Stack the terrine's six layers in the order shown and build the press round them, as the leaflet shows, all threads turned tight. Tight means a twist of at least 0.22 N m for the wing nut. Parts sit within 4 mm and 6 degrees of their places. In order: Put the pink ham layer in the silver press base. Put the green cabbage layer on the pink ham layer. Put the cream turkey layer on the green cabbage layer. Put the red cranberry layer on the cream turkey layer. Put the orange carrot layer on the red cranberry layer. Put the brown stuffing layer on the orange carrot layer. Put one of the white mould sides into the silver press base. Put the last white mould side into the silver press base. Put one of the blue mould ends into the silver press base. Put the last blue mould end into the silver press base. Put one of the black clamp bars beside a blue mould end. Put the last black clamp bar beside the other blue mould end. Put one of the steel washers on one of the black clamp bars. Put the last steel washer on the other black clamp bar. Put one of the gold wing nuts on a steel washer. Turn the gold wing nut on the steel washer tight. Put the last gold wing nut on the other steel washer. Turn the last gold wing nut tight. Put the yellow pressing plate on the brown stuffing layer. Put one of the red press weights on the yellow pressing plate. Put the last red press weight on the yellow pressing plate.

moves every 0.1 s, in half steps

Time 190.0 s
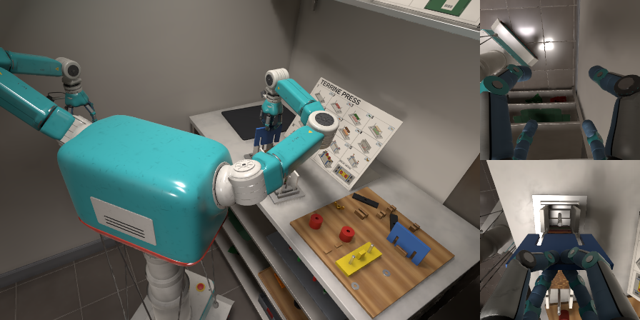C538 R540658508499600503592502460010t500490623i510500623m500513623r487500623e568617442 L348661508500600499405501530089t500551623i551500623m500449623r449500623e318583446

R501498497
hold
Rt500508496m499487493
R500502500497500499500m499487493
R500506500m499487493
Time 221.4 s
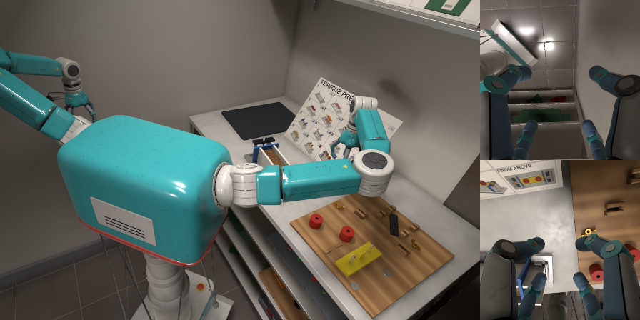C538 R607658458501600502460503409052t500467623i533500623m500533624r467500623e588614388 L348661508500600499405501530089t500551623i551500623m500449623r449500623e318583446

R528516477
R511512490
R503504496
hold
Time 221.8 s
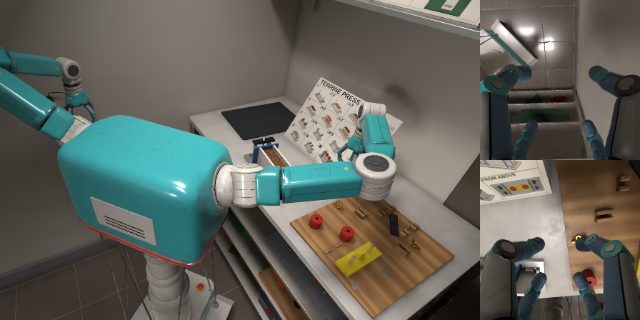C538 R611661455501600502460503409052t500467623i533500623m500533624r467500623e588615386 L348661508500600499405501530089t500551623i551500623m500449623r449500623e318583446

hold
B500500501
B499500507
B498500519
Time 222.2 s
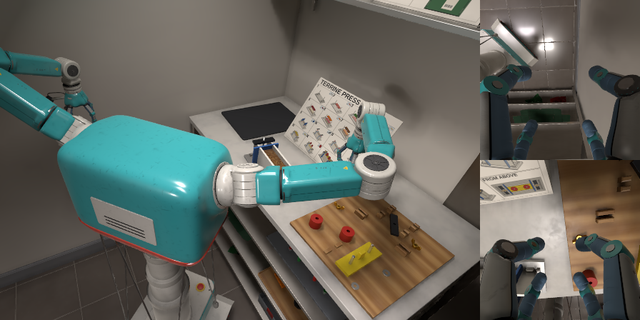C538 R611661457501600502460502408052t500467623i533500623m500533624r467500623e588615386 L347661507500600499404501529089t500551623i551500623m500449623r449500623e318583446

R497496499 L498498496 B498500535
R497496499 B497501548
L497498499 B495502559
R499498503 B494502568
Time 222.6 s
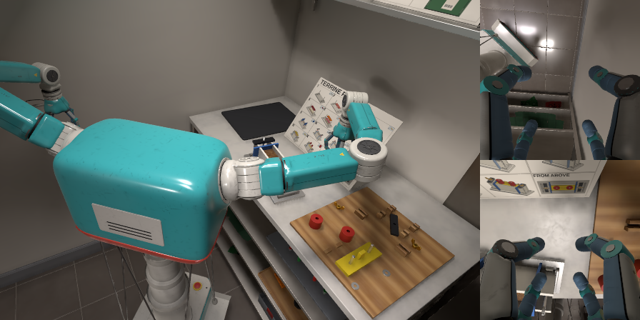C538 R602661478501600502474503404052t500467623i533500623m500533624r467500623e589615403 L333661490500600499401501516089t500551623i551500623m500449623r449500623e314583428

R498498501 B494504575
B494506578
L498500501 B494507580
B494508579
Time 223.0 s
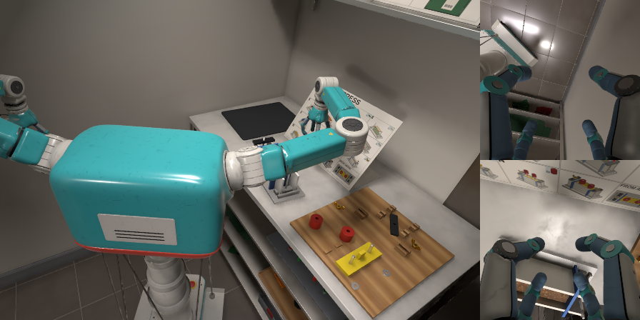C538 R583661507501600503494503400052t500467623i533500623m500533624r467500623e587615431 L319661463501600499400501495089t500551623i551500623m500449623r449500623e313583399

B495510573
B495512564
B494513552
B495515539
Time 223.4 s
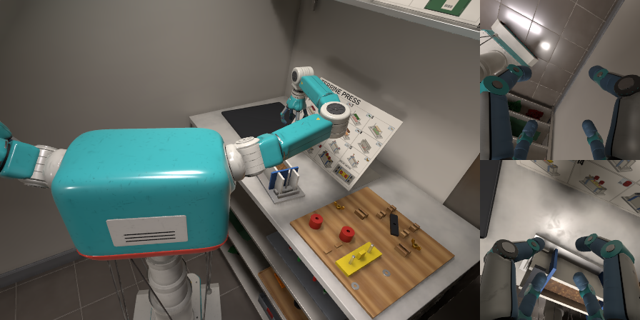C538 R567661526500600502509502400052t500467623i533500623m500533624r467500623e581615454 L312662444501600499402501480089t500551623i551500623m500449623r449500623e316583376

R503498496 L503496501 B496516527
R500498500 B495517511
R504498498 L502498504 B486517502
L501496497 B473517502
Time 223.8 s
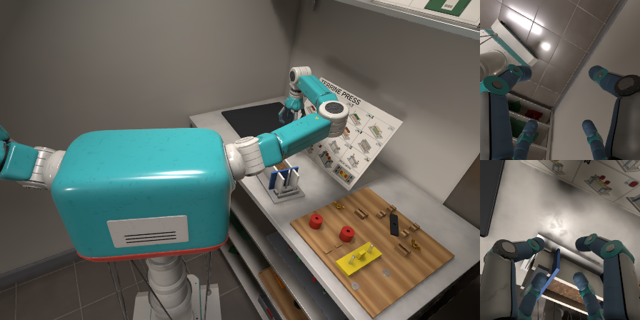C538 R567661524500600502509502400052t500467623i533500623m500533624r467500623e580615454 L312662441501600499402501479089t500551623i551500623m500449623r449500623e317583372

B460515516
L500496491 B450512523
R499496498 L500498496 B442511523
B437510523
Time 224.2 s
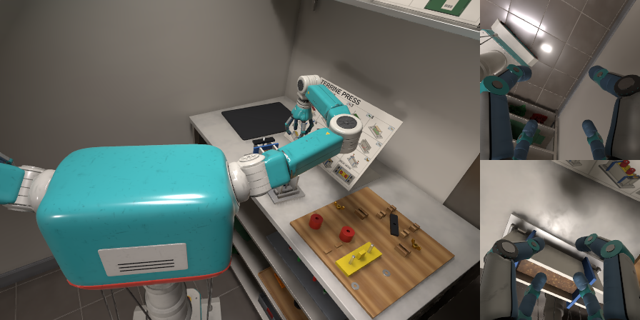C538 R570661502500600502509502400052t500467623i533500623m500533624r467500623e584615434 L315662419501600499402501480089t500551623i551500623m500449623r449500623e319583355

B435509524
B436508524
B442507524
L501498502 B450507524
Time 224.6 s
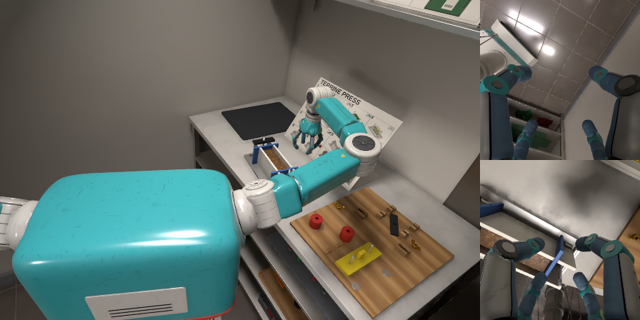C538 R573661480500600503509503400052t500467623i533500623m500533624r467500623e587615409 L318661397501600500402501480089t500551623i551500623m500449623r449500623e322583330

B461506524
B475506524
B489506522
R498502505 L499500507 B501506508
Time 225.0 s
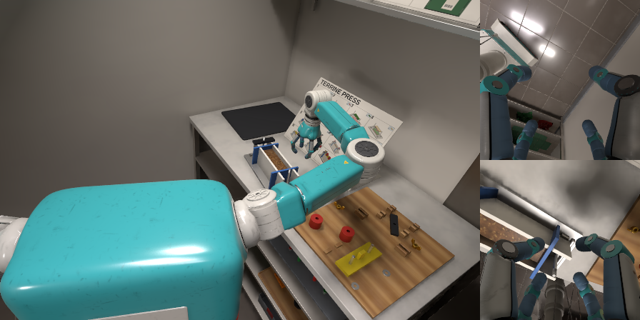C538 R571661473500600503512503401052t500467623i533500623m500533624r467500623e586615402 L318661383501600500403501477089t500551623i551500623m500449623r449500623e324583316

R500500504 B510505485
B517504461
R504498498 L501498502 B524503438
R503498496 L500498504 B531501423
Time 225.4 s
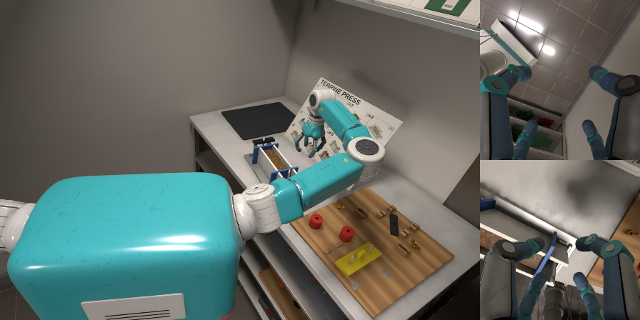C538 R575661475500600503508503400052t500467623i533500623m500533624r467500623e588615404 L318661396501600500402501481089t500551623i551500623m500449623r449500623e322583329

R503500501 L501498506 B536500411
R503500501 L502498504 B538498405
B540496404
R501496497 L500498500 B541493412
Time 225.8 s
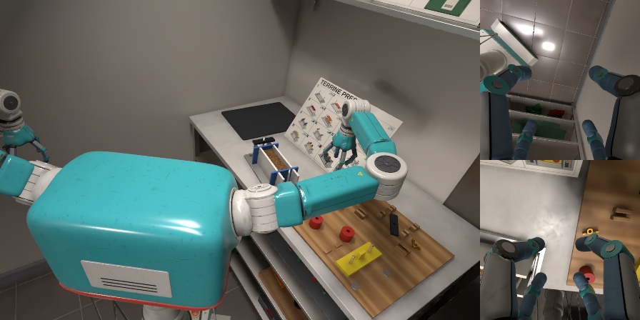C538 R602660456501600503482503402052t500467623i533500623m500533624r467500623e595614386 L333661448501600499400501507089t500551623i551500623m500449623r449500623e318583376

B540492423
B537490434
R500496500 L498498496 B532489454
L498498496 B526487477
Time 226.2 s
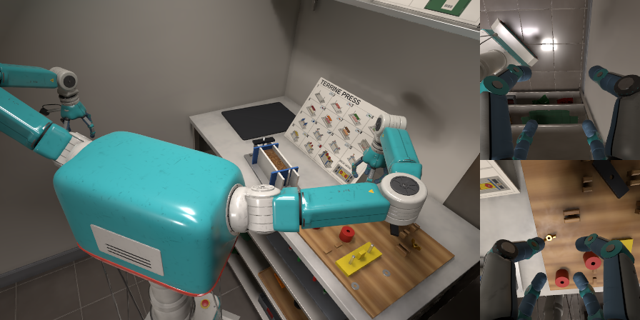C538 R620661436501600502460503408052t500467623i533500623m500533624r467500623e596614367 L356661488500600499404501530089t500551623i551500623m500449623r449500623e326584423

R499498503 L498498496 B518486492
R497496499 L496496493 B511485504
R495496498
L497496495
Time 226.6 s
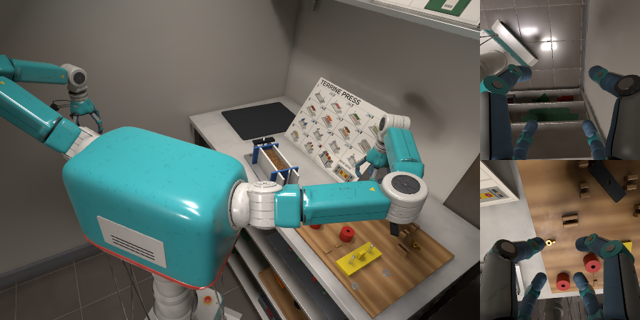C538 R621661438501600502459503409052t500467623i533500623m500533624r467500623e598615368 L358661492500600499405500530089t500551623i551500623m500449623r449500623e329583432

hold
hold
hold
hold
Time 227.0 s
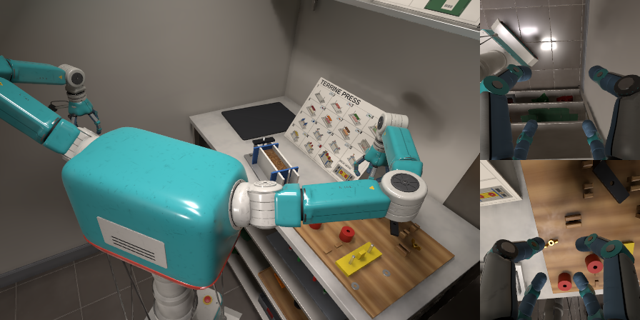C538 R621661439501600502459502409052t500467623i533500623m500533624r467500623e598615370 L358661492500600499405501530089t500551623i551500623m500449623r449500623e329583430

R511496495t500498500i502500501m500502500r498500501 B500500500
R524498490500496500500
R540518486500478500500i502500500r499500500
R553540480499456498500
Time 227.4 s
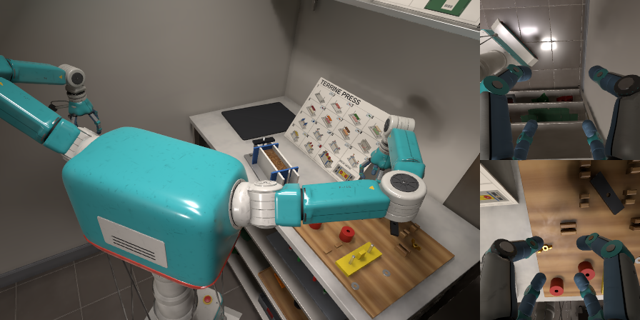C538 R628664437501600502470502405056t500465623i535500623m500535624r466500623e598615370 L358661492500600499405501530089t500551623i551500623m500449623r449500623e329583431

R570562474497444499500
R583578469497438499500
R589584468499436498500
R587580467499438498500
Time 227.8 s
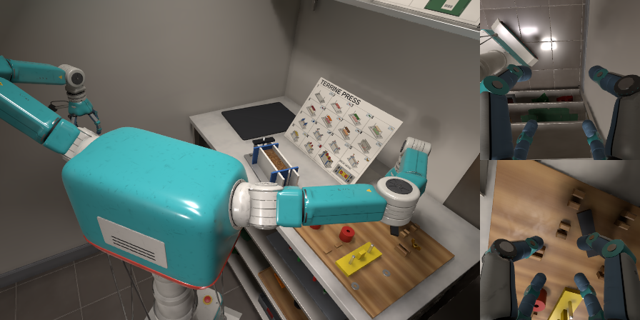C538 R643678431501600501509501400056t500465623i535500623m500535624r466500623e599623373 L358661492500600499405501530089t500551623i551500623m500449623r449500623e329583430

R573570472500446500500
R558558477500458500500 L500498500
R537546485499476498500
R518536491
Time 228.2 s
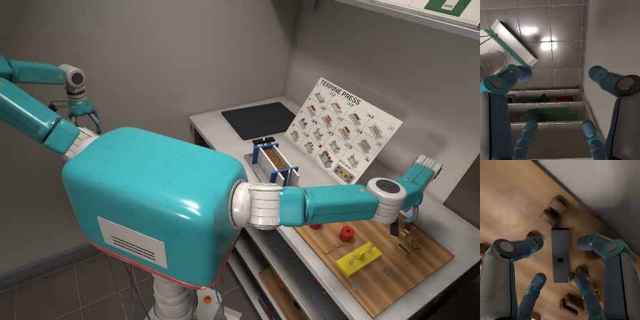C538 R656693426500600500539500408056t500465623i535500623m500535624r466500623e599631382 L358661492500600499405501530089t500551623i551500623m500449623r449500623e328583430

R506520495
R501506497500500500500
hold
hold
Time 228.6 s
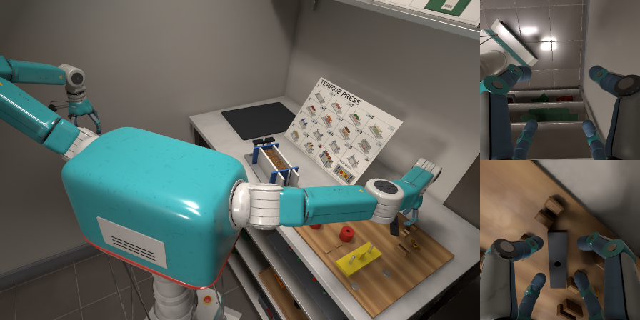C538 R657695426500600500540500408056t500465623i535500623m500535624r466500623e599633383 L358661492500600499405501530089t500551623i551500623m500449623r449500623e328583430

R500496500
hold
R500504500
R500518500500498500500
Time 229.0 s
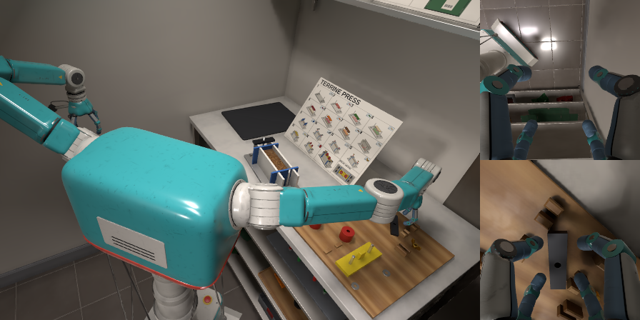C538 R657696426500600500540500408056t500465623i535500623m500535624r466500623e598633384 L358661492500600499405501530089t500551623i551500623m500449623r449500623e328583430

R500528500
R500528500
R500520500
R499508498
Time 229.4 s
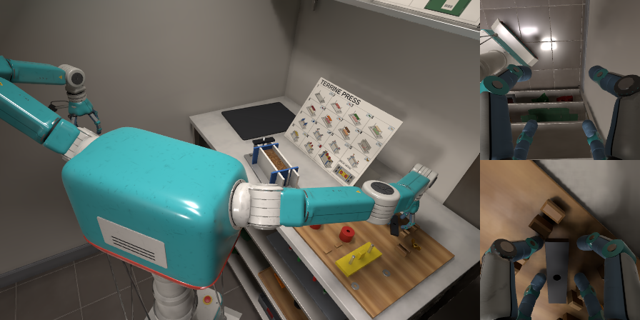C538 R657701426500600500540500408056t500465623i535500623m500535624r466500623e598636385 L358661492500600499405501530089t500551623i551500623m500449623r449500623e328583430

R497500499t500502499i498500500m500497499r501500500
R496498502t500506499i493500499m500492498r507500499
R496498502t500509498i488500497m500487497r512500497
Rt500510497i486500496m500486496r514500496
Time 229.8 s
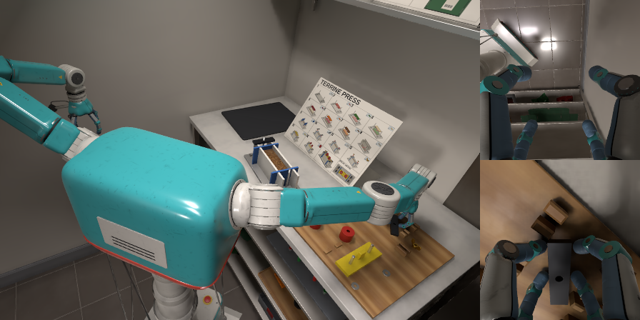C538 R656702427500600500540500408040t500472622i527500622m500526621r473500621e598637385 L358661492500600499405501530089t500551623i551500623m500449623r449500623e328583430

Rt500501501i499500501m500500501r500500501
Ri503500502
Rt500501500i498500500m500497500r503500500
Rt500506498i491500497m500491497r509500497
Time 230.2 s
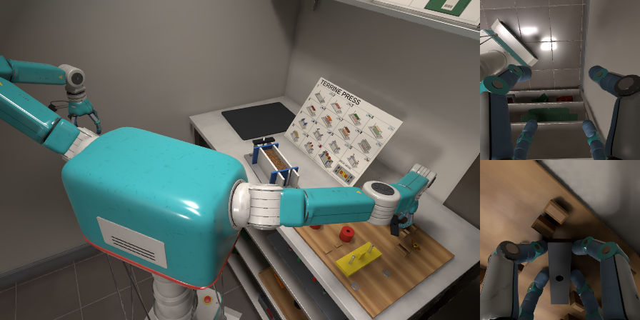C538 R656701427500600500540500408041t500472623i527500623m500527622r472500623e598636385 L358661492500600499405501530089t500551623i551500623m500449623r449500623e328583430

Rt500509497i487500496m500487496r513500496
hold
R499488498i491500497
R499470498i491500497
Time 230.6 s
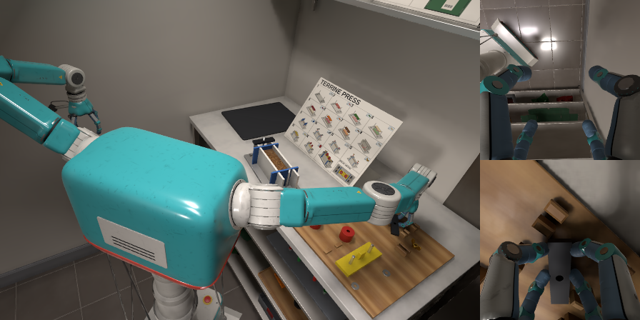C538 R656701426500600500540500408036t500475622i524500622m500524622r475500622e598636384 L358661492500600499405501530089t500551623i551500623m500449623r449500623e328583430

R488456504499502498500
R466450513499506498500
R438450523500514500500
R410454535501524502500
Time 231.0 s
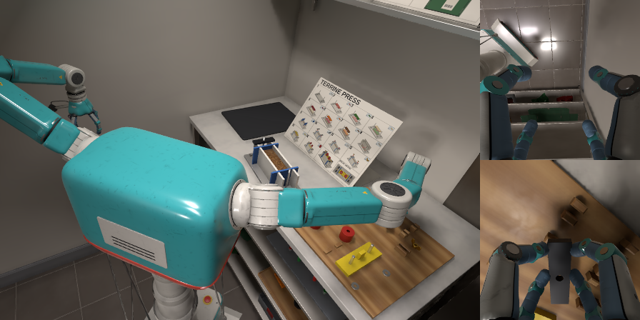C538 R649691429501600500535499406036t500475622i524500622m500524622r475500622e599629377 L358661492500600499405501530089t500551623i551500623m500449623r449500623e328583430

R389460543501530502500
R382462546500532500500 L499498498
R380462547498532501500
R380462547499530503500
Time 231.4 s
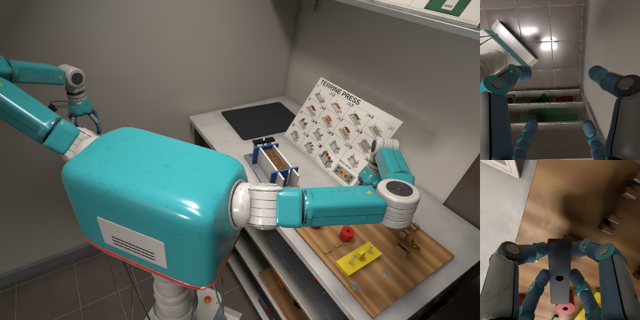C538 R622683441501600499511499401036t500475622i524500622m500524622r475500622e599623372 L358661492500600499405501530089t500551623i551500623m500449623r449500623e329583430

R380462546501530502500
R381462545501532502500
R381462545501532502500e498490539
R380462547500530500500
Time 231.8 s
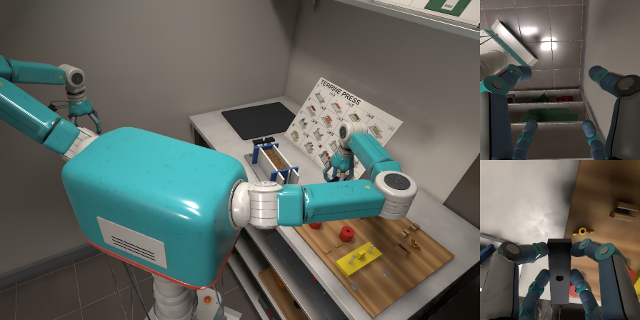C538 R596675450501600500488500401036t500475622i524500622m500524622r475500622e599621377 L358661492500600499405501530089t500551623i551500623m500449623r449500623e329583430

R382462546500530500500
R383464544501532502500
R391466542501532502500
R402472536498528501500
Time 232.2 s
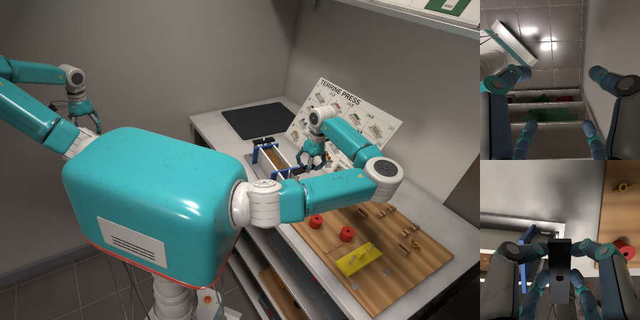C538 R571668460501600500466501406036t500475622i524500622m500524622r475500622e597622391 L358661492500600499405501530089t500551623i551500623m500449623r449500623e329583430

R427488528498520501500
R456506515501510502500
R482512505
R496506500
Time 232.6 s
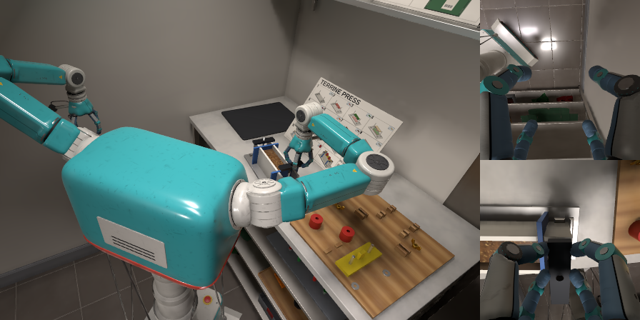C538 R563669463500600500460500408036t500475622i524500622m500524622r475500622e594623399 L358661492500600499405501530089t500551623i551500623m500449623r449500623e329583430

hold
R500498500
hold
R499500498
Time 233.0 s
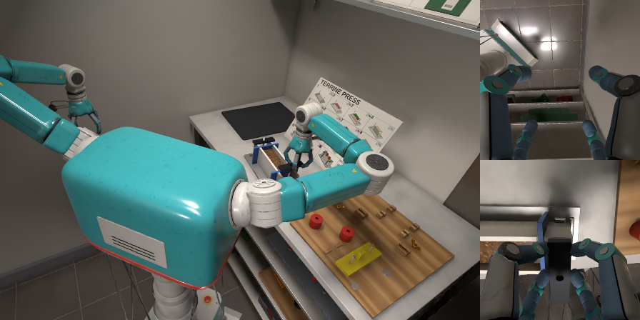C538 R563670463500600500460500408036t500475622i524500622m500524622r475500622e594623399 L358661492500600499405501530089t500551623i551500623m500449623r449500623e329583430

R499504498500502500500
R499506498
R499508498
R499508498
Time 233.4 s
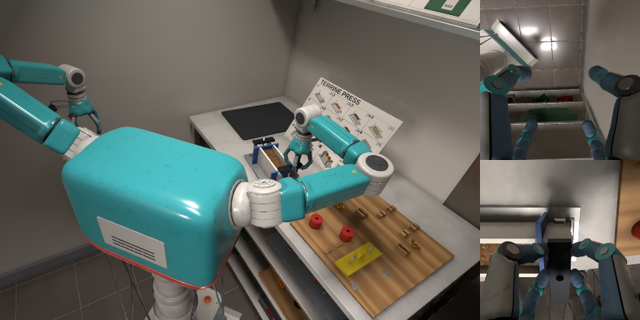C538 R563672463500600500459500409036t500475622i524500622m500524622r475500622e595624399 L358661492500600499405501530089t500551623i551500623m500449623r449500623e329583430

R499508498501502502500
R499508498
R499508498500500500500
R499508498
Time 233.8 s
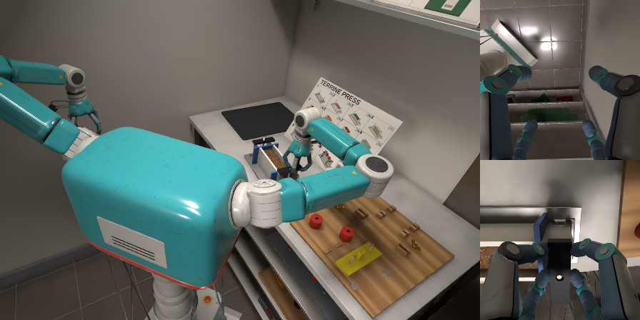C538 R563674463500600500459500409036t500475622i524500622m500524622r475500622e595625399 L358661492500600499405501530089t500551623i551500623m500449623r449500623e329583431

R500508500
R500508500m499489496
R499508498
R499508498
